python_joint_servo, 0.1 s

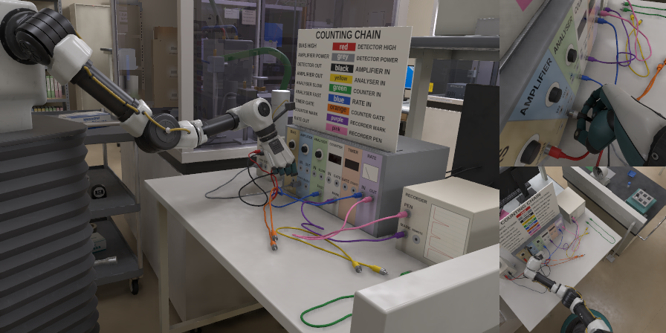R joints 37 23 61 -3 -80 122, 589 -510 892, 62 10 -78, -41 -81 -42, 2, tips 18 34 107, 18 57 108, 7 45 63, -10 43 55, -22 42 51. Torso joints 380. Base. Camera -552 -1111 1266, 80 53 -27, 56 -83 3
arm.servo_j([0.646, 0.399, 1.070, -0.049, -1.390, 2.135])
arm.gripper.move(0.002)
arm.move_thumb(0.018, 0.034, 0.107)
arm.move_index(0.018, 0.057, 0.108)
arm.move_middle(0.007, 0.045, 0.063)
arm.move_ring(-0.010, 0.043, 0.055)
arm.move_little(-0.022, 0.042, 0.051)
torso.move(0.380)
base.move(0.000, 0.000, 0.000)

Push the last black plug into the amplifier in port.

arm.servo_j([0.719, 0.391, 0.953, -0.054, -1.365, 2.102])
arm.gripper.move(0.000)
arm.move_thumb(0.018, 0.040, 0.103)
arm.move_index(0.019, 0.050, 0.105)
arm.move_ring(-0.011, 0.043, 0.055)
